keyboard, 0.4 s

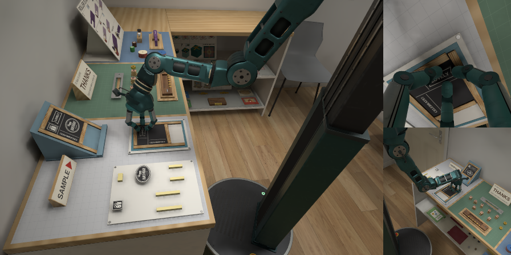R -141 582 622, 0 100 0, 78 0 63, 19, tips 0 -18 153, 15 9 152, -15 9 153. Base. Camera 1456, 5 68 73, 100 -7 0

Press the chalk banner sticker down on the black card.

> a3 r7 s2 j1 x1
